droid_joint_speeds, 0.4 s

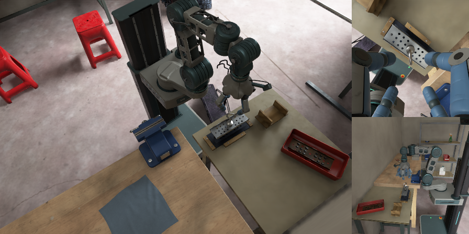R joints -16 14 -21 116 -1 85 105, 446 53 1107, 0 0 -100, -21 -98 0, 71, tips 0 -45 157, 44 0 158, 0 45 157, -45 0 157. Torso joints 589. Base. Camera 777 -375 1874, -47 24 -85, 58 81 -10

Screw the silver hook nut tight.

done
